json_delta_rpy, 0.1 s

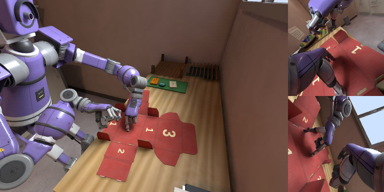R 468 -87 923, 55 -43 -72, 82 40 40, 28, tips 16 17 107, 16 77 107, 6 43 74, -10 40 66. L 519 28 833, 1 -2 -100, 11 99 -1, 73, tips 14 15 121, 15 -103 125, 6 -44 74, -10 -40 66. Base. Camera 691 -450 1372, -16 79 -59, 98 19 -2

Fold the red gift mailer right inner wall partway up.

{"right": {"position": {"x": -0.3, "y": -8.5, "z": -0.1}}, "left": {"grip": 0.60}}
